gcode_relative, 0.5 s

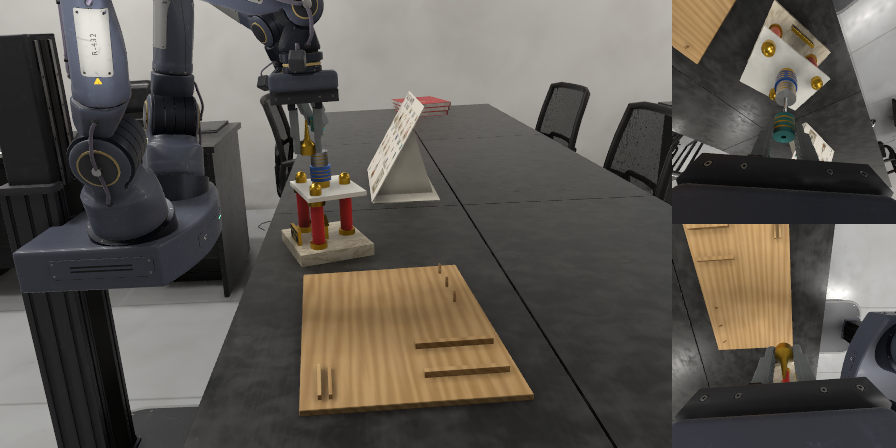R 402 -207 295, 0 0 -100, -100 -8 0, 25. L 404 89 297, 30 33 -90, -74 67 0, 28. Base. Camera 472 -1220 483, -3 95 -31, 100 1 -6

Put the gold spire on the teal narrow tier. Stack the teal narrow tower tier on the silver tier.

T1 G91 G1 X0.1 Y-0.4 Z-0.1 A0.0 B0.0 C0.0 S18.2
T2 G91 G1 X0.0 Y0.3 Z-21.3 A0.0 B0.0 C0.0 S21.2
